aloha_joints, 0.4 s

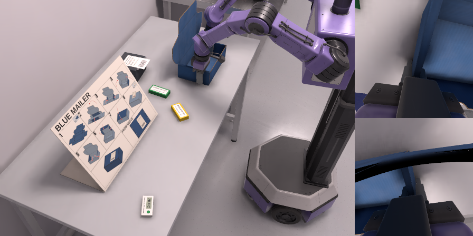R joints 126 -1 16 87 -6 -48 46, 548 -144 22, 1 -1 -100, -16 -99 1, 13. L joints 122 -2 24 81 -14 -53 40, 552 89 20, 1 0 -100, -16 -99 0, 13. Torso joints 697. Base. Camera 326 1332 1060, 18 -67 -72, -97 -26 0
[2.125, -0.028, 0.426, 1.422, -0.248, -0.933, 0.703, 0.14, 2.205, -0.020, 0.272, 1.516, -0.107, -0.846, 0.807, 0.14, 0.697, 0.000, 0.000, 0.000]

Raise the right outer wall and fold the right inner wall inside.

[2.143, -0.126, 0.459, 1.433, -0.219, -0.917, 0.775, 0.04, 2.264, 0.064, 0.216, 1.638, -0.148, -0.789, 0.737, 0.04, 0.698, 0.000, 0.000, 0.000]
